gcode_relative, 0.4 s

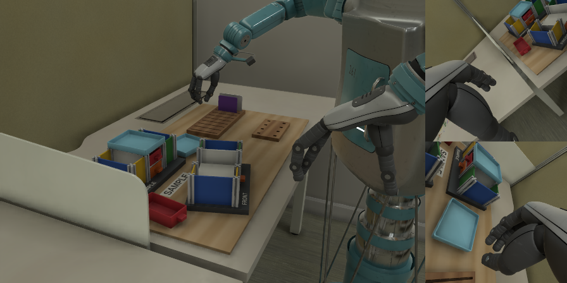R 456 -388 899, 12 -13 -98, 88 46 5, 13, tips 15 33 124, 24 61 125, 6 61 126. L 329 362 1021, 0 0 -100, -87 50 0, 96, tips 15 12 123, 21 -106 124, 4 -106 125. Base. Camera 561 808 1278, -11 -91 -40, -99 11 2

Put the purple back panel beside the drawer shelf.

T1 G91 G1 X-23.2 Y-83.3 Z-2.0 A0.0 B-0.2 C11.6 S12.9
